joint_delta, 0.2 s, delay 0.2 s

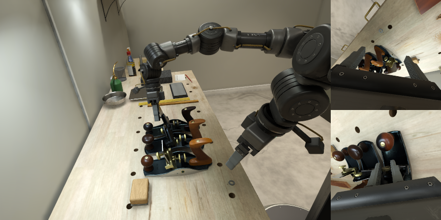R joints 100 18 -123 42 -64 48 -52, 688 -254 84, -2 37 -93, -9 -93 -36, 24. L joints 120 31 -105 129 -58 5 136, 457 113 182, 21 -31 -93, 82 57 0, 100. Torso joints 747. Camera 646 469 543, 0 -86 -51, -99 5 -9

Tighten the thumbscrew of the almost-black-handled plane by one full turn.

R390626708511577561546476 L500502500498500501497500
